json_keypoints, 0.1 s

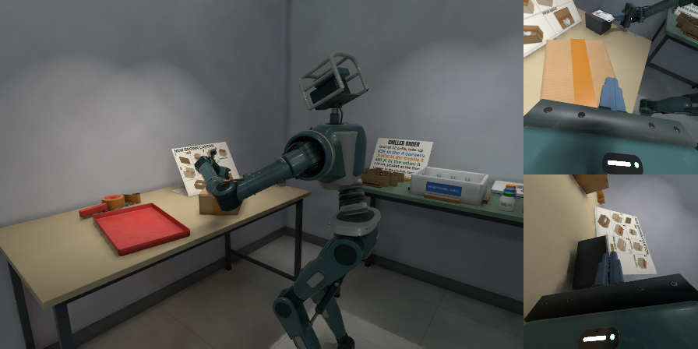R 582 -418 81, 71 70 0, -1 0 100, 1. L 514 89 185, 10 -88 -47, -99 -11 0, 0. Base. Camera -367 1244 552, 50 -83 -24, -86 -51 0
{"right": {"points": [496.5, -502.0, 80.7, 582.1, -417.8, 70.4, 581.9, -417.7, 91.3]}, "left": {"points": [502.3, 194.2, 241.4, 504.3, 87.6, 185.4, 524.2, 89.8, 185.4]}, "base": [0.0, 0.0, 0.000]}

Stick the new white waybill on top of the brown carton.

{"right": {"points": [496.6, -501.9, 80.9, 582.2, -417.8, 71.3, 582.0, -417.7, 91.3]}, "left": {"points": [502.1, 194.1, 241.5, 504.2, 87.6, 185.4, 524.2, 89.9, 185.5]}, "base": [0.1, 0.1, 0.000]}
